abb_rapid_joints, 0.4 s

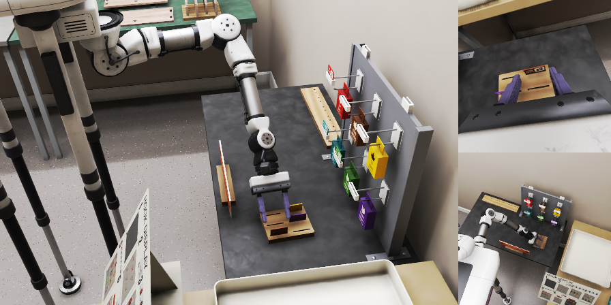R joints -9 93 131 100 -12 3 109, 618 -413 781, -6 -77 -64, -100 8 -1, 58. Torso joints 683. Base. Camera 289 -1301 1769, 17 76 -62, 97 -26 -5
MoveAbsJ [-9.1,93.1,130.6,99.7,-11.9,2.6,108.7], vmax, fine, tool0;
g_MoveTo 57.9;
Set_torso [683.3];
Set_base [0.0,0.0,0.0];

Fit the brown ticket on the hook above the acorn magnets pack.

MoveAbsJ [-7.8,92.2,130.6,98.0,-11.9,2.6,108.5], vmax, fine, tool0;
